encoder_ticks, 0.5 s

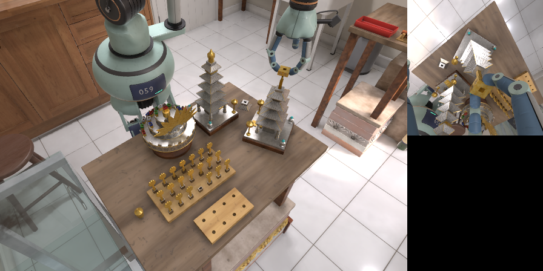R joints -32 26 83 -9 65 93, 466 274 264, 3 -6 -100, 54 -84 7, 84, tips 0 -105 133, 20 11 148, -19 11 148. Torso joints 272. Base. Camera 856 -201 655, -57 31 -76, 51 86 -3
1680,2347,2987,1946,2788,3106,84,0,-105,133,20,11,148,-19,11,148,272,0,0,2048

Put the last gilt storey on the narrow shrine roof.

1685,2364,3008,1947,2749,3106,69,0,-105,133,7,10,144,-7,10,144,272,0,0,2048
